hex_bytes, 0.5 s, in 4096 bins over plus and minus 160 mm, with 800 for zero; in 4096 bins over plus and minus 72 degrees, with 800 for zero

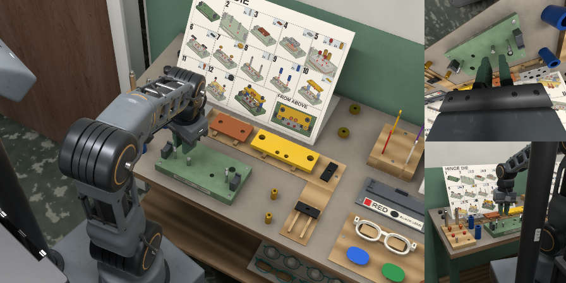R -48 1043 818, -1 100 1, -71 -1 70, 17. Base. Camera 1152, 1 78 62, 100 -1 0

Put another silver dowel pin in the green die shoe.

9B1C0954A80E7FD801BDA800800800
